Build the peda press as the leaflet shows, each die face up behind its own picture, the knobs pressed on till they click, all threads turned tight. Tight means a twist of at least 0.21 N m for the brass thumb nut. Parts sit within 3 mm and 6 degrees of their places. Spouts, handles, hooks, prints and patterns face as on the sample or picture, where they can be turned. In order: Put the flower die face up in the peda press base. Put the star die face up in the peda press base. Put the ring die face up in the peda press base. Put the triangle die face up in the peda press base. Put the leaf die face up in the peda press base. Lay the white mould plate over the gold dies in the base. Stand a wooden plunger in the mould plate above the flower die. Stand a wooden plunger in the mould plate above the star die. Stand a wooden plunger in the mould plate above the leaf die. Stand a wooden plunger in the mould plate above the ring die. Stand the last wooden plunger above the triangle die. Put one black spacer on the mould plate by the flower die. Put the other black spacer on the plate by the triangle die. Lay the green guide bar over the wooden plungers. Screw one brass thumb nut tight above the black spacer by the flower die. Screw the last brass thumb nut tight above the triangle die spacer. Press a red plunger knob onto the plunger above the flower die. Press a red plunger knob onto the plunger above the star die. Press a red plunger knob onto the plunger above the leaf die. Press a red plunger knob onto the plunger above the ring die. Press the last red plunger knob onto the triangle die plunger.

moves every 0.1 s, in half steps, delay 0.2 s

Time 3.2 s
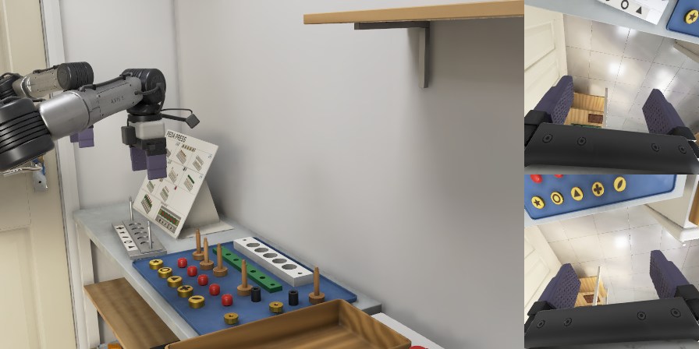C512 R441570580500600500548500412094e401536510 L379570679500600500548500412094e315538728

hold
B505500502
B516500508
B531500517
B545499524
B555498528
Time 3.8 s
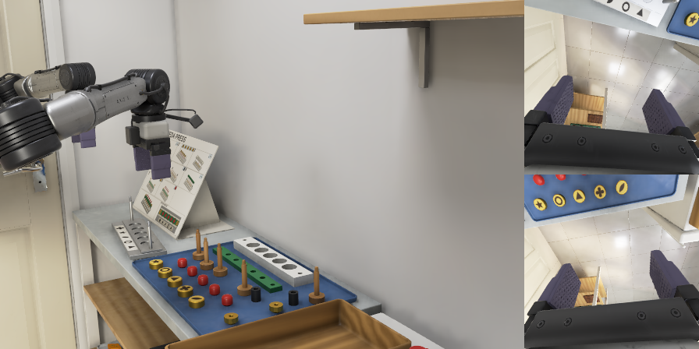C512 R446570586500600500550500413094e408536516 L381570683500600500550500413094e317538732

B558497530
B555496529
B548496525
B536496519
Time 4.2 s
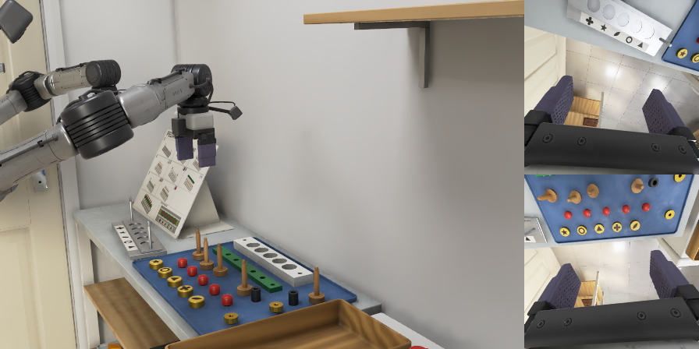C512 R469570611500600500557500418094e436536537 L396570703500600500557500418094e327538744

B520497511
hold
hold
hold
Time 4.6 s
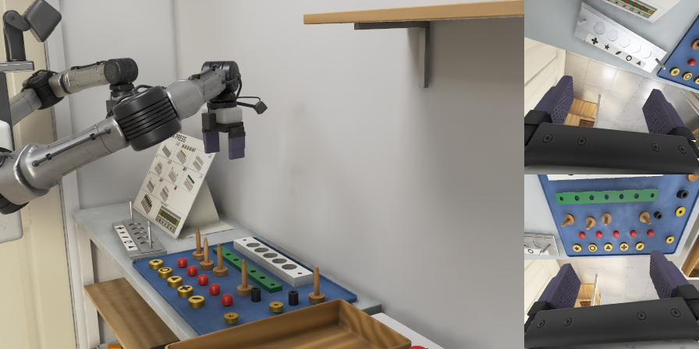C512 R478569622500600500560500420094e448536547 L402569711500600500560500420094e331538750

hold
hold
hold
hold
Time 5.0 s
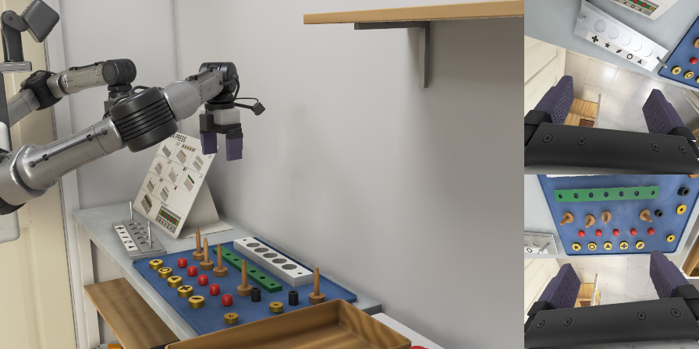C512 R477570622500600500560500420094e447536547 L401570710500600500560500420094e331538750

hold
hold
E493507
E471529
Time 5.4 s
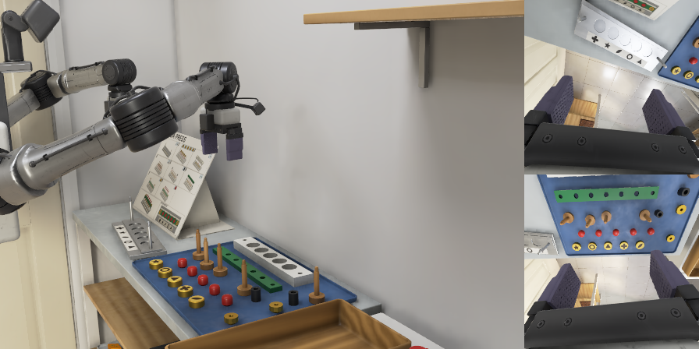C512 R477570622500600500560500420094e447536547 L401570710500600500560500420094e331538750

E442558
E421579
E420580
E442559
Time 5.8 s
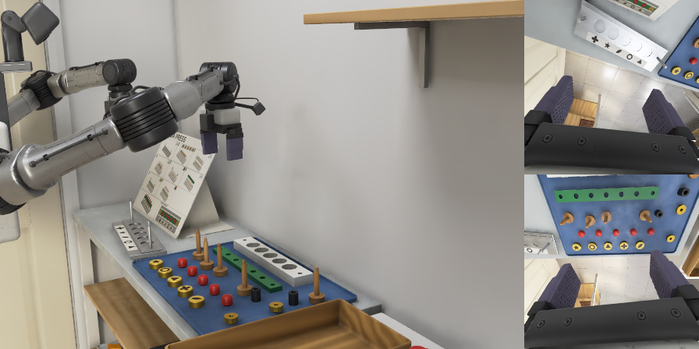C512 R477570622500600500560500420094e447536547 L401570710500600500560500420094e331538750

hold
hold
hold
hold
